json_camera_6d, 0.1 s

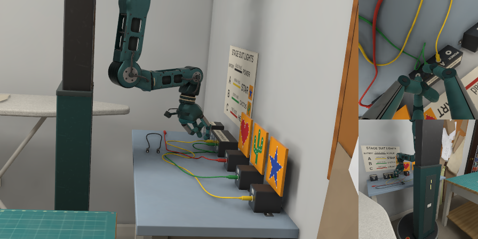R 79 66 1755, 37 79 49, 72 -58 39, 30, tips 0 30 106, 17 10 152, -17 10 152. Base. Camera 491, 7 -98 -21
{"arm": {"position": [0.079, 0.066, 1.755], "rotation": [-0.593, -0.206, 0.779, 0.716, -0.578, 0.392], "gripper": 0.030, "thumb": [0.000, 0.030, 0.106], "index": [0.017, 0.010, 0.152], "middle": [-0.017, 0.010, 0.152]}, "base": [0.000, 0.000, 0.000]}

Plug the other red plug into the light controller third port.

{"arm": {"position": [0.071, 0.054, 1.811], "rotation": [-0.752, -0.195, 0.630, 0.607, -0.579, 0.545], "gripper": 0.029, "thumb": [0.000, 0.030, 0.106], "index": [0.017, 0.010, 0.152], "middle": [-0.017, 0.010, 0.151]}, "base": [0.000, 0.000, 0.000]}
